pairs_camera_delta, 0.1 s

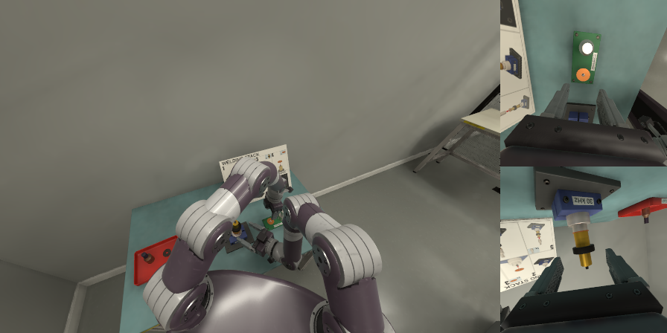R -20 301 762, -79 -22 57, -58 58 -58, 80. L 109 230 840, -1 71 70, 31 67 -68, 52. Base. Camera 886, 0 -71 -70

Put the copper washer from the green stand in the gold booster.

R: position x=+0 y=+0 z=+0 rotation rx=+0.0 ry=+0.0 rz=-0.1 | L: position x=+0 y=+26 z=+27 rotation rx=+0.4 ry=+0.7 rz=+0.0 | base forward=+0 left=+0 turn_left=+0.0
